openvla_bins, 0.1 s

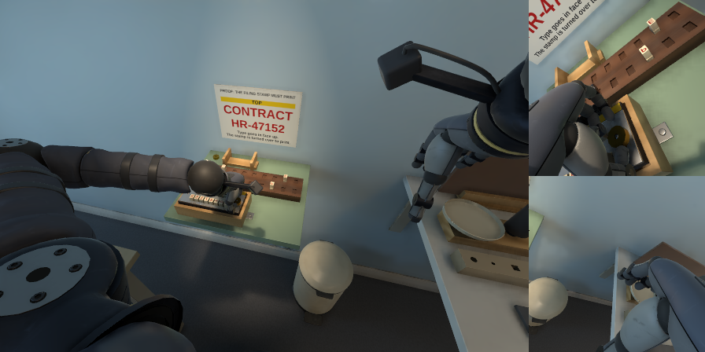R 227 13 311, 0 73 69, 52 -59 62, 96, tips 15 -12 123, 21 106 124, 4 106 125, -13 107 122, -28 104 102. L -83 78 645, 0 73 69, -22 67 -71, 21, tips 18 -21 106, 17 -71 107, 7 -44 74, -10 -40 66, -22 -39 60. Camera 1351, 0 -73 -69

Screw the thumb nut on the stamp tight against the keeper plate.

128 128 128 128 128 128 255 128 128 128 128 128 128 128 128 128 128 128 128 128 128 128 128 128 128 128 128 128 55 128 128 128 128 128 128 128 128 128 128 128 128 128 128 128
